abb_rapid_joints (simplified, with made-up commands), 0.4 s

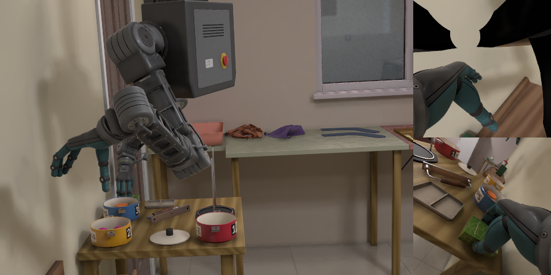R joints 44 24 -70 21 115 -81 -137, 457 -296 25, -7 14 -99, -41 90 16, 39, tips 16 18 125, 21 73 125, 4 73 125, -13 70 122. L joints -25 -5 111 122 90 -113 -64, 2 541 363, 27 -1 -96, -96 0 -27, 96, tips 15 12 123, 21 -106 124, 4 -106 125, -12 -107 122. Torso joints 568. Base. Camera -773 1516 671, 42 -89 -19, -90 -42 -6
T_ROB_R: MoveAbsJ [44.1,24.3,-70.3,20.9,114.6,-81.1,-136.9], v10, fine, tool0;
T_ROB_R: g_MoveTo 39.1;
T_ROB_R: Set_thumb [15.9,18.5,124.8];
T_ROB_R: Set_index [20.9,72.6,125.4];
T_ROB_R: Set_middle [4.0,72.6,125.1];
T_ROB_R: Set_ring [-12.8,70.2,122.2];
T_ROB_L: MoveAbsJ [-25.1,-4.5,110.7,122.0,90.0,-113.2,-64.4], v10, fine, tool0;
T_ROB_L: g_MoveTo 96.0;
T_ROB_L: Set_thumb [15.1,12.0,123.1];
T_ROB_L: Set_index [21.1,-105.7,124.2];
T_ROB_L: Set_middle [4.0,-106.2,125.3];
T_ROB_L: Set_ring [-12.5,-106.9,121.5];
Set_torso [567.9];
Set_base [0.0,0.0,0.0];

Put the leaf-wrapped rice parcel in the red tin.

T_ROB_R: MoveAbsJ [42.3,37.1,-73.8,46.7,114.4,-78.5,-128.7], v300, fine, tool0;
T_ROB_R: g_MoveTo 23.1;
T_ROB_R: Set_thumb [15.0,26.4,123.8];
T_ROB_R: Set_index [20.9,68.6,125.4];
T_ROB_R: Set_middle [4.0,71.3,124.8];
T_ROB_R: Set_ring [-12.6,67.7,121.8];
T_ROB_L: MoveAbsJ [-25.2,-4.4,110.8,122.1,90.2,-113.3,-64.0], v10, fine, tool0;
Set_torso [566.0];
